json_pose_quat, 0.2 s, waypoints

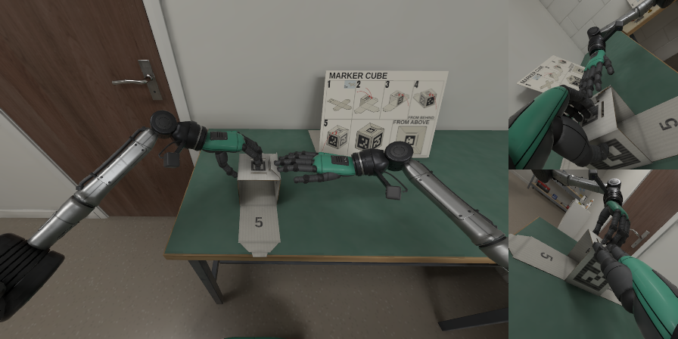R 507 -144 860, 9 43 -90, 19 88 44, 30, tips 55 104 75, 26 143 96, 4 154 101, -18 145 97, -40 123 85. L 524 24 913, 6 -38 -92, -15 91 -38, 50, tips 15 -14 124, 21 -79 125, 4 -79 125, -13 -80 122, -27 -82 109. Base. Head 0 34. Camera 163 0 1258, 72 0 -69, 0 -100 0
{"right": {"position": [0.507, -0.144, 0.860], "rotation": [0.023, 0.103, 0.969, 0.223], "gripper": 0.030, "thumb": [0.055, 0.104, 0.075], "index": [0.026, 0.143, 0.096], "middle": [0.004, 0.154, 0.101], "ring": [-0.018, 0.145, 0.097], "little": [-0.040, 0.123, 0.085]}, "left": {"position": [0.524, 0.024, 0.913], "rotation": [0.014, -0.077, 0.978, -0.195], "gripper": 0.050, "thumb": [0.015, -0.014, 0.124], "index": [0.021, -0.079, 0.125], "middle": [0.004, -0.079, 0.125], "ring": [-0.013, -0.080, 0.122], "little": [-0.027, -0.082, 0.109]}, "base": [0.000, 0.000, 0.000], "head": [0.001, 0.592]}

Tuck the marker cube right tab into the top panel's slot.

{"right": {"position": [0.507, -0.142, 0.858], "rotation": [0.023, 0.103, 0.969, 0.222], "index": [0.026, 0.144, 0.096], "middle": [0.004, 0.152, 0.102]}, "left": {"little": [-0.027, -0.083, 0.109]}, "head": [0.003, 0.592]}
